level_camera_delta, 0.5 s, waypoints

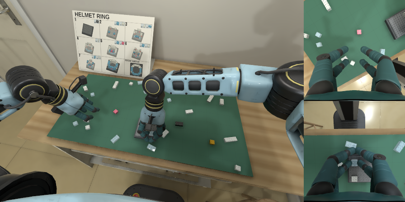R -4 499 206, -8 93 -36, -98 -1 19, 0, tips 19 -4 131, 19 9 131, -19 15 131, -19 -14 130. L -235 443 287, 25 93 28, 74 0 -67, 27, tips 19 22 131, 19 -21 131, -19 -21 131, -19 21 131. Base. Head 10 53. Camera 1352, 0 80 59, 100 0 0

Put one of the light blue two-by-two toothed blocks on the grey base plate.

R500505500501500502500t500502499i500497499m500495498r500504499 L500500500500500500501t500500500i500500500m500500500r500500500 B500500500 E501500
